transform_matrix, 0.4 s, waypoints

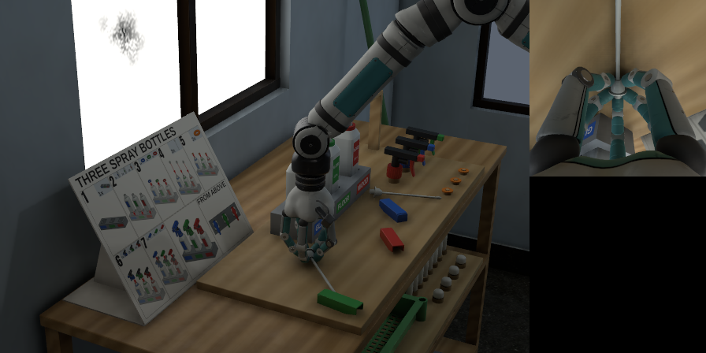R 601 222 38, 0 0 -100, 99 -13 0, 19, tips 0 -20 146, 20 -5 146, 8 13 144, -10 14 145, -14 -3 144. Base. Camera -51 1645 882, 43 -81 -40, -88 -47 1
matrix: 0.134 0.991 0.001 0.601 0.991 -0.134 -0.004 0.222 -0.004 0.002 -1.000 0.038; gripper: 0.019; thumb: 0.000 -0.020 0.146; index: 0.020 -0.005 0.146; middle: 0.008 0.013 0.144; ring: -0.010 0.014 0.145; little: -0.014 -0.003 0.144
base: 0.000 0.000 0.000

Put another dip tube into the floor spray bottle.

matrix: -0.022 0.988 0.151 0.604 0.998 0.014 0.054 0.201 0.051 0.152 -0.987 0.105; gripper: 0.003; thumb: 0.000 -0.012 0.142; index: 0.007 -0.005 0.140; middle: 0.011 0.009 0.144; ring: -0.005 0.008 0.141; little: -0.012 -0.007 0.144
base: 0.000 -0.001 0.000
